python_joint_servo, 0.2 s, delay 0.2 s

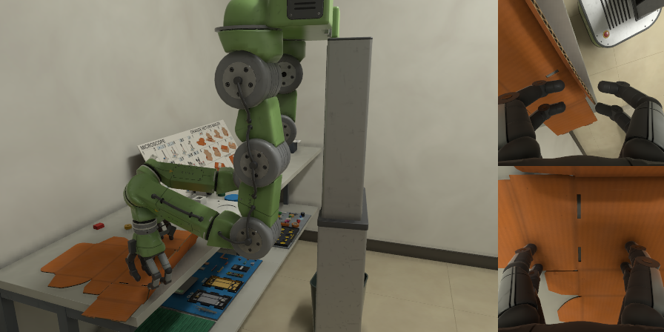R joints -15 3 19 76 138 121 61, 479 -91 14, 1 0 -100, -4 100 0, 126, tips 18 -75 146, 18 75 146, -18 74 147, -18 -74 147. L joints -6 -9 3 115 125 141 103, 363 166 43, -1 0 -100, -88 48 1, 44, tips 19 30 131, 18 -30 131, -18 -30 131, -18 30 131. Torso joints 740. Base. Camera -128 992 596, 25 -94 -25, -97 -25 -2
right.servo_j([-0.259, 0.055, 0.332, 1.328, 2.417, 2.111, 1.069])
right.gripper.move(0.126)
right.move_thumb(0.018, -0.075, 0.146)
right.move_index(0.018, 0.075, 0.146)
right.move_middle(-0.018, 0.074, 0.147)
right.move_ring(-0.018, -0.074, 0.147)
left.servo_j([-0.111, -0.164, 0.049, 2.016, 2.188, 2.459, 1.795])
left.gripper.move(0.044)
left.move_thumb(0.019, 0.030, 0.131)
left.move_index(0.018, -0.030, 0.131)
left.move_middle(-0.018, -0.030, 0.131)
left.move_ring(-0.018, 0.030, 0.131)
torso.move(0.740)
base.move(0.000, 0.000, 0.000)

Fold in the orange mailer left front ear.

right.servo_j([-0.258, 0.058, 0.300, 1.311, 2.455, 2.053, 1.094])
right.gripper.move(0.118)
right.move_thumb(0.018, -0.060, 0.151)
right.move_index(0.018, 0.063, 0.150)
right.move_middle(-0.018, 0.070, 0.148)
right.move_ring(-0.018, -0.067, 0.149)
left.servo_j([-0.104, -0.015, -0.012, 1.818, 2.332, 2.257, 1.717])
left.gripper.move(0.043)
left.move_middle(-0.018, -0.031, 0.131)
torso.move(0.739)
